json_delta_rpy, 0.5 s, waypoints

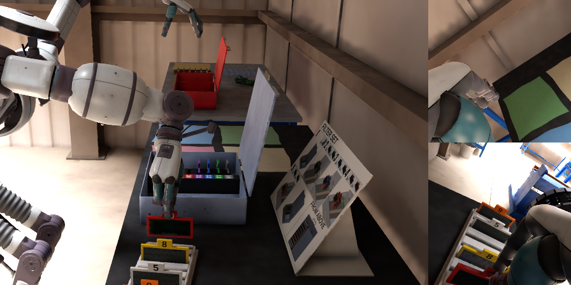R 686 -692 982, -1 -4 -100, -25 -97 4, 0, tips 22 50 153, 25 70 154, 9 55 79. L 686 306 1281, 0 0 -100, -100 0 0, 119, tips 21 13 152, 30 -130 154, 6 -130 154. Base. Camera 745 -1747 1535, 4 94 -34, 100 -3 3

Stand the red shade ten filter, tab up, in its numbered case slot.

{"right": {"position": {"x": 1.0, "y": 12.7, "z": 64.6}, "rotation": {"roll": 0.5, "pitch": -0.5, "yaw": 0.5}, "thumb": {"thumb_x": 1.8, "thumb_y": 14.1, "thumb_z": -5.2}, "index": {"index_x": 2.1, "index_y": -15.2, "index_z": -5.7}, "middle": {"middle_x": 0.0, "middle_y": 0.0, "middle_z": -0.1}}, "left": {"position": {"x": -0.2, "y": 0.3, "z": 0.2}}, "base": {"forward": -0.1, "left": 0.0, "turn_left": 0.0}}
